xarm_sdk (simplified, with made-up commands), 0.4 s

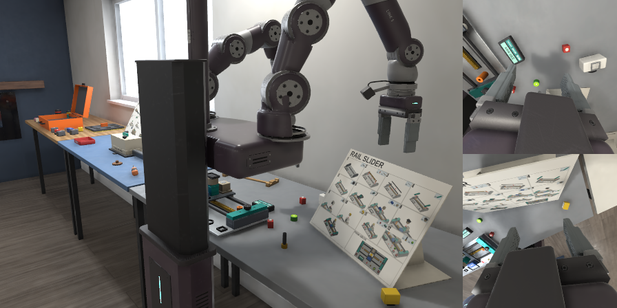R 301 -353 359, 0 0 -100, -35 -94 0, 81. L 424 144 176, 0 1 -100, 81 -58 0, 82. Base. Camera -589 -815 567, 60 76 -24, 79 -62 -1
right.set_servo_cartesian([301.4, -352.8, 358.7, 179.9, -0.3, -20.4])
right.set_gripper_position(734)
left.set_servo_cartesian([423.9, 144.0, 176.3, -180.0, -0.4, 54.5])
left.set_gripper_position(744)
base.move(0.0, 0.0, 0.0)

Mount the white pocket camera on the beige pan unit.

right.set_servo_cartesian([301.5, -352.7, 358.6, 179.9, -0.3, -20.4])
left.set_servo_cartesian([460.6, 114.7, 175.9, -180.0, -0.3, 10.1])
base.move(0.1, -0.2, 0.0)
